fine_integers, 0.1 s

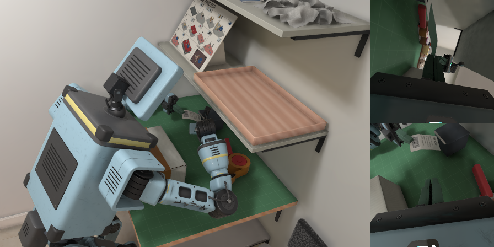R 532 -37 988, 43 65 -62, 84 -54 1, 3. L 593 177 943, 14 -99 -10, 3 -9 100, 0. Base. Camera -289 -912 1861, 52 63 -58, 80 -60 7
53180,-3706,98841,-22012,-12078,-10777,329,59333,17658,94315,16622,1311,881,28,0,0,0

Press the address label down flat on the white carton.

48319,-4397,100183,-21786,-13056,-9876,664,57625,15778,95351,16459,-492,-1026,0,2,0,-2
